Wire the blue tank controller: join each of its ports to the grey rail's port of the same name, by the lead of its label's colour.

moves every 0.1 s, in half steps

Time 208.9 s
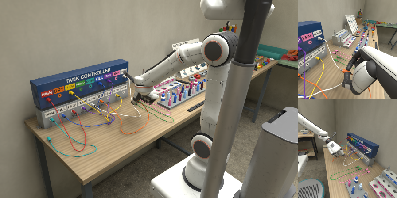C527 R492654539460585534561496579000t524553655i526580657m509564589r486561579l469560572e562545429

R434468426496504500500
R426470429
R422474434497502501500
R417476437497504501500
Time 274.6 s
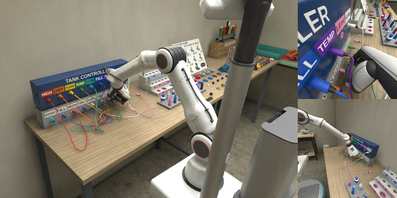C527 R452675576449583521567522571000t524559652i528573655m510563589r486560579l469560572e527568468

R503498499i504480487m500502498r499502498
Rm500501500
Rr500501500l501500501
Rm500500501
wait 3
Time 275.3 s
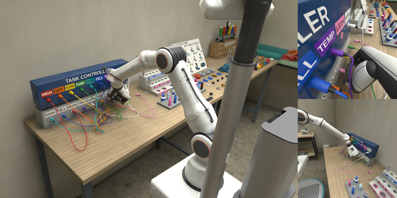C527 R452675576449583521567522571000t524559652i527573655m510565588r486561579l469560572e527568468

Rt503517491i503484490m500499502r500500502l501499501
Rt502505497i501496496m500497505r500496504l501498505
Rt500492502i498509501m500496511r500498507l502497509
Rt500488503i498513502m499499510r500498511l501497510
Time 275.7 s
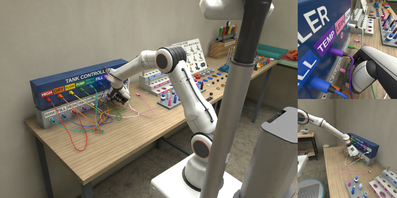C527 R452675576449583521567522571000t524556653i526578654m510560597r486558585l470557579e527568468

Rm499500507r500499509
Rt500494501i499507502r500499506l500499504
Ri499502500m500500503
Rm500500503
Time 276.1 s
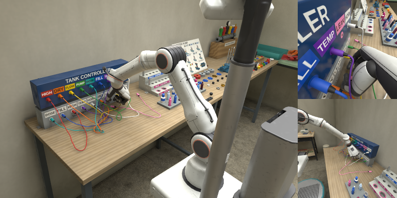C527 R452675576449583521567522571006t524547655i525587657m509561603r486557593l470556585e527568468

Ri500499500m500500503
Ri500499500m500501503
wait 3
R509496493
R519492484
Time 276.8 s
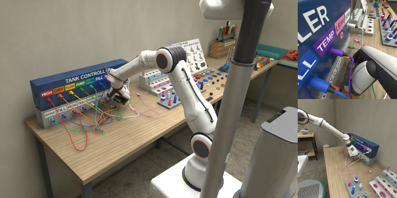C527 R453675575449583521567522571006t524547655i525587657m509562605r486557593l470556585e527567467

R529490479507494494500
R535490475512488490500
R537492469515486489500
R540492468515486489500
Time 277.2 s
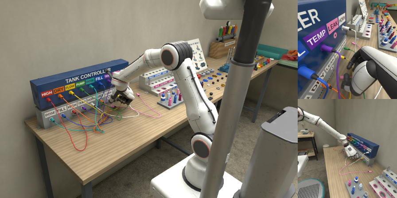C527 R460673570453585524562513577006t524547655i525587657m509562605r486557593l470556585e532562462

R537494471516484487500
R527496478515486489500
R513498488509492493500
hold
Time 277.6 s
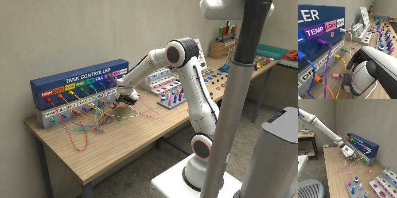C527 R466672566457586528555500584006t524547655i525587657m509562605r486557593l470556585e535558458

R503498499
hold
R500498500
R489504507498498499500
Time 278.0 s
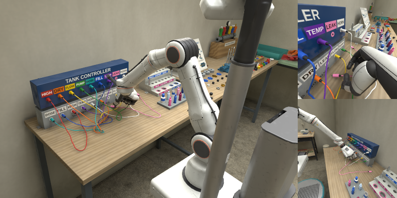C527 R465673566457586528555500584006t524547655i525587657m509562605r486557593l470556585e535558458

R475510514499496497500
R467518520499494497500
R463522518499494497500
R474528514497496497500
